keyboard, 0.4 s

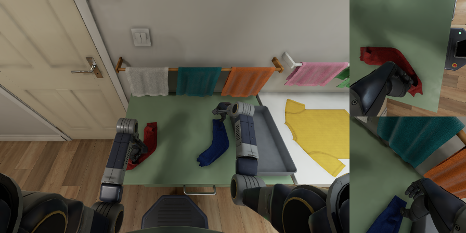R 261 681 474, 0 100 0, -5 0 100, 37, tips 15 21 124, 21 73 125, 4 73 125, -13 73 122, -28 76 109. L -210 709 237, -48 75 -47, -54 -67 -52, 0, tips 14 -47 121, 23 -52 126, 3 -44 123, -13 -47 122, -28 -49 109. Base. Head 0 55. Camera 1559, 0 82 57, 100 0 0

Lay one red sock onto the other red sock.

L> d11 f10 w11 k7 j8
